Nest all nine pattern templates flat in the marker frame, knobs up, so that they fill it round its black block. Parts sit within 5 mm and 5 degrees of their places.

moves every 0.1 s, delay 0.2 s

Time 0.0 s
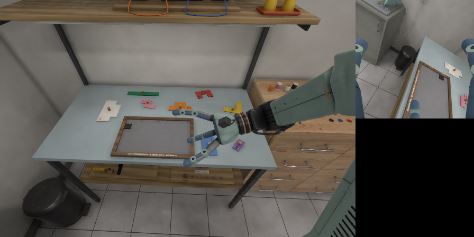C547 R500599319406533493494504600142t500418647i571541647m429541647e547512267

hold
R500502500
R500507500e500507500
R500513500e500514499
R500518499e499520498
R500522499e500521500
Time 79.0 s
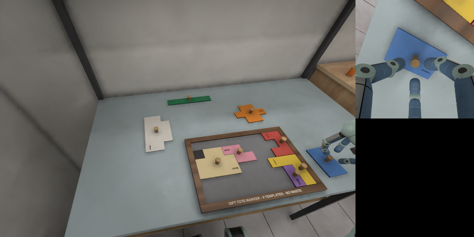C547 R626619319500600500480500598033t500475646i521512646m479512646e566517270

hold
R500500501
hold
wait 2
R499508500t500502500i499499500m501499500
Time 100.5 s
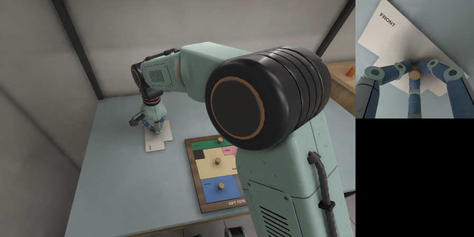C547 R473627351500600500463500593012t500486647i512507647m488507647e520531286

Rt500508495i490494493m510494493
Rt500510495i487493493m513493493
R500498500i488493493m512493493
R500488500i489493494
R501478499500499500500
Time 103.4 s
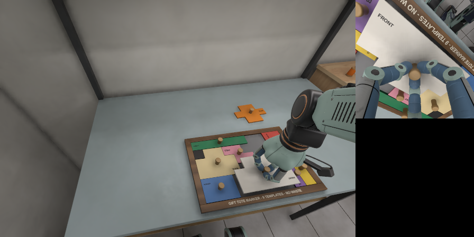C547 R562618303499600500406499466009t500487646i511506646m490506646e540507234

hold
hold
R500500500499500500500
R500501499499501499500
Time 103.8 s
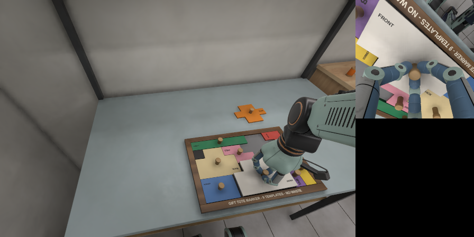C547 R563622303500600500406500465009t500487646i511506646m490506646e540507237

R500502499m510493494
R499503499
R500504500
R500504501
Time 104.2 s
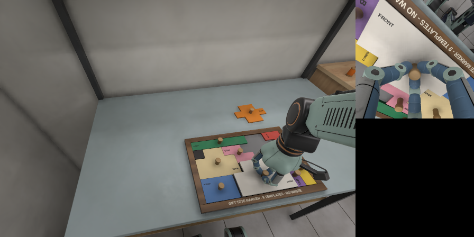C547 R563622302500600499406500466009t500487646i511506646m490506646e541507237

R500504500
R500503500
R500502500
R500502500
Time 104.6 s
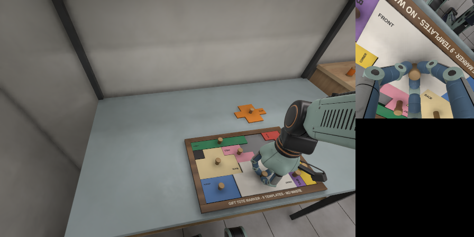C547 R563624302500600499406500466009t500487646i511506646m489506646e541507238

hold
hold
hold
Rt500505498i494497497m505496497
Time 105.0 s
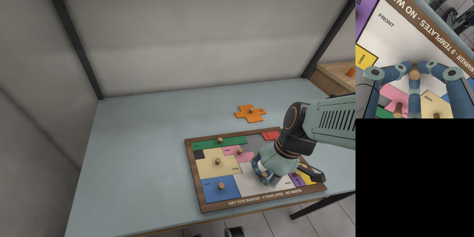C547 R563625302500600499406500466010t500486646i511507646m489506646e541507239

Rt500501500i499500500m501500500
Rt500498500i502501500m498501500
Rt500496500i504502500m496502500
Rt500491500i508504500m492505500
Ri507504500m492505500
Rt500495500m495503500
hold
R500494500t500499500i502501500m499501500
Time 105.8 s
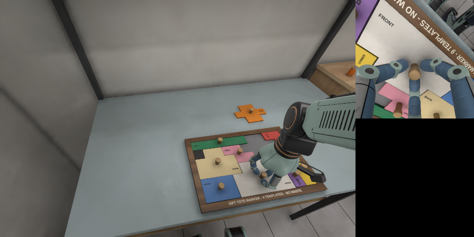C547 R563625302500600499406500466025t500479647i517510646m483510646e541507239

R500483500
R501475507505500499500t500499500m498501500
R504474520514499498500t500499500
R506480533522499496500
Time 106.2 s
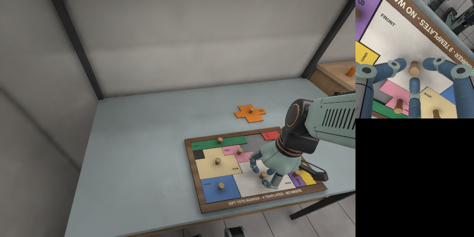C547 R563622302500600499406500466030t500477647i520512646m480511646e540507236

R508487543527499494500
R509492548527499494500
R510495550524500495500
R510497551518500496500
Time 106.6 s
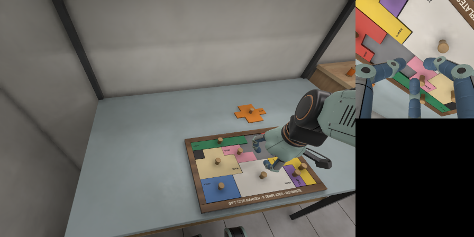C547 R565613317506596528407515467032t500476647i521512646m479512646e538507229

R511498552513499497500
R510500552
R510502553501500500500
R509505554492499501500
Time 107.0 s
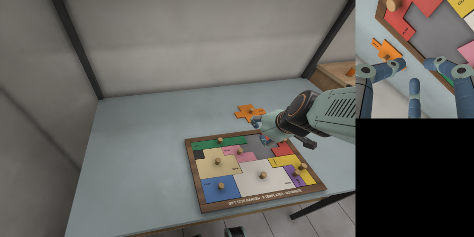C547 R570611339511584553408529473033t500476647i521512646m479512646e541507239

R510509554482499503500
R510513550474499505500
R510515545471499506500
R508512536474500505500
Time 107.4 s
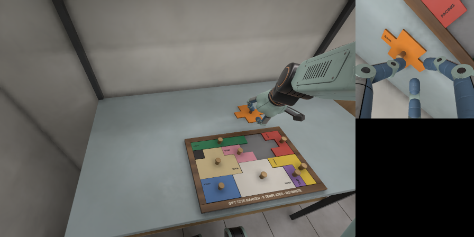C547 R574613363508590542408523468033t500476647i521512646m479512646e548513264

R505509526480500504500
R502505515488500503500
hold
hold
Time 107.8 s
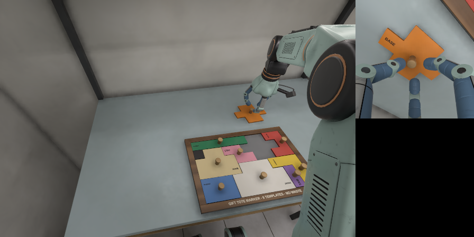C547 R577619377501600504407502463033t500476647i521512646m479512646e556532293

hold
hold
R500508500t500502499i498499499m502499499
R500515500t500506498i493496497m507496497
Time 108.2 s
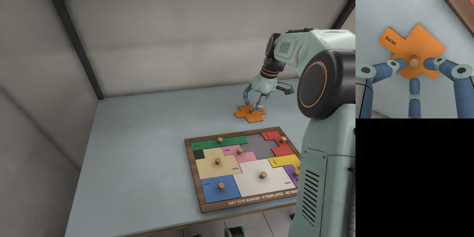C547 R577619379500600500407500463033t500476647i521512646m479512646e557535297

R500518500t500501500i499500500m501500500
R500515500t500502499i497498499m503498499
R500510500t500502501i500500502m500500502
Ri499499501m502499501
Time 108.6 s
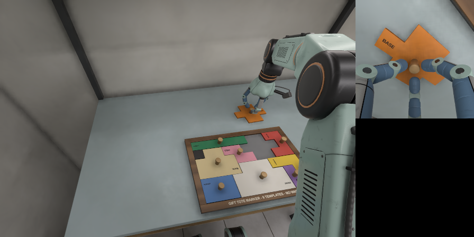C547 R577624378500600500407500463024t500480645i517510645m483510645e557536298

Ri498499501
Rt500504501i497498501m503498501
Rt500504500i496498500m504498500
Rt500505500i496498500m504498500
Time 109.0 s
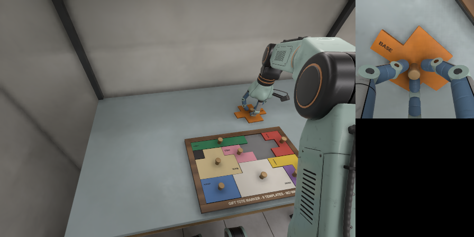C547 R577627378500600500407500463022t500481646i517509646m483510646e557537298

Rt500505500i495497500m505497500
Rt500505500
Rt500501499i499499499m501499499
Rt500504497i494497496m506497496
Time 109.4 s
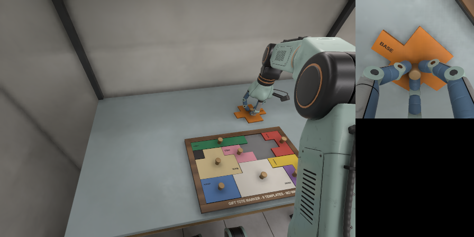C547 R577627378500600500407500463013t500486647i513507647m487508647e557537298

R500498500t500507496i490494494m510494494
R500488500t500509495i488493493m512493493
R500476499500501500500
R499469494500511500500
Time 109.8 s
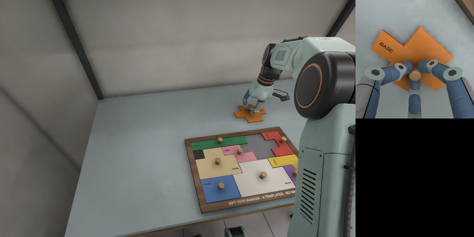C547 R577627378500600500407500463010t500487646i511506646m488507646e557537298

R498470488500522500500
R498479484499531500500
R498490481499537500500
R497496481500539500500
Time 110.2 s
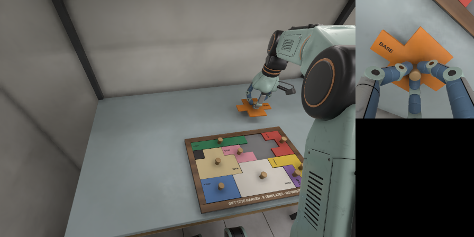C547 R577616377500600501403500474009t500488646i511506646m489506646e556532293

R497498481500539500500
R497498481499539501500
R497499481499539501500
R497499481500539500500
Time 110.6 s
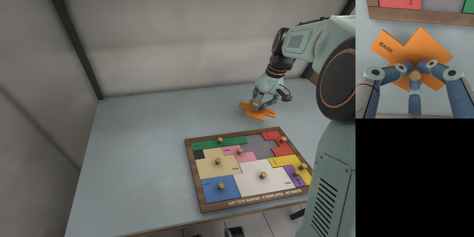C547 R576612369500600500404500528009t500488646i511506646m489506646e554526286

R498499480500539500500
R498499480499539500500
R498500481499540500500
R497500481500539500500
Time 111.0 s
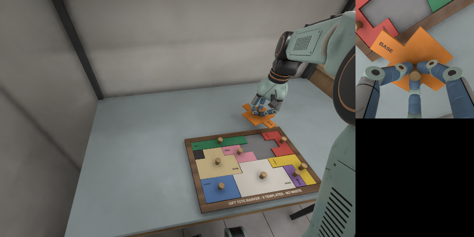C547 R574612359500600500443500582009t500488646i511506646m489506646e553521279

R497500480500539500500
R497500480500540500500
R497501481499539500500
R498502481499539500500
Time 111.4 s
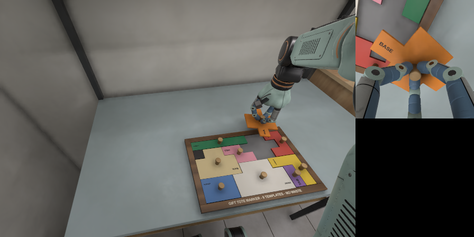C547 R573612350501600500499500600009t500488646i511506646m489506646e551517273

R498502481500540500500
R497501481500539500500
R497502481500538500500
R497507482500537500500
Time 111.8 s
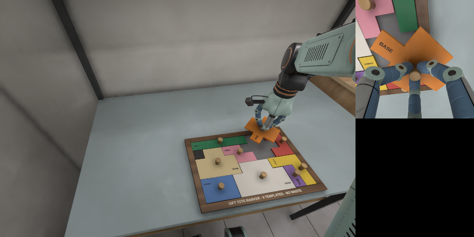C547 R572612342501600499556500583009t500488646i511506646m489506646e549514266

R498513484500533500500
R499519490500522500500
R499521496499509500500
R499514499
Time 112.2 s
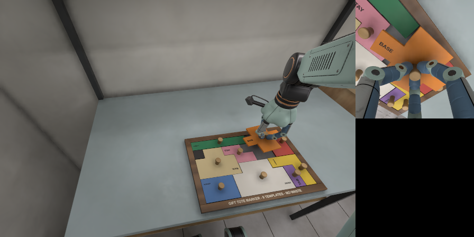C547 R571615334501600499591500541009t500488646i511506646m489506646e547512261

R500504500500500500500
hold
hold
R500502500501499499500
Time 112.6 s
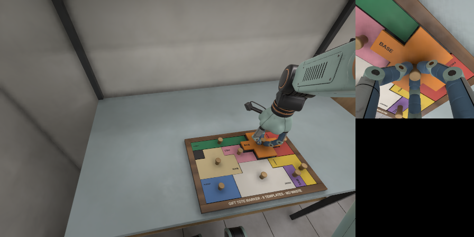C547 R571621333501600499594500534009t500488646i511506646m489506646e548513263

R500504501502498499500
R500503500
R501503500
R501504500
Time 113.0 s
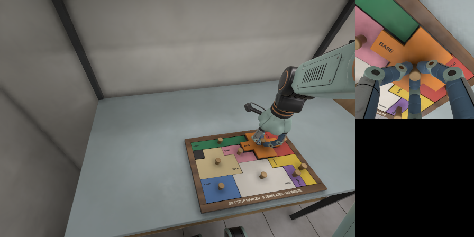C547 R571622333501600500594499535009t500488646i511506646m489506646e548513263

R500504500
R499504500
R500504500500501499500
R500503500
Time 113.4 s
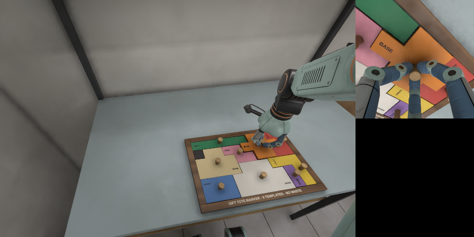C547 R571624333501600501594498535009t500488646i511506646m489506646e548513263

R500502500
hold
hold
Rt500505498i491495495m509496495
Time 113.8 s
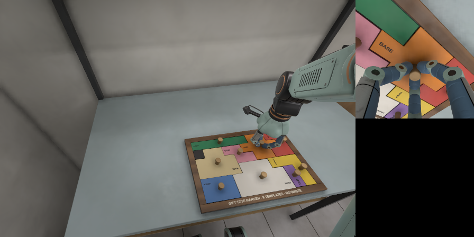C547 R571625333502600501594498534009t500488645i511506646m489506646e548513264

Rt500502499i497498498m503498498
Rt500499500i501501500m499500500
Rt500497500i503502500m497501500
Rt500495500i504502500m496502500
Rt500491500i508505500m493505500
Ri506504501m494504501
Rt500495501
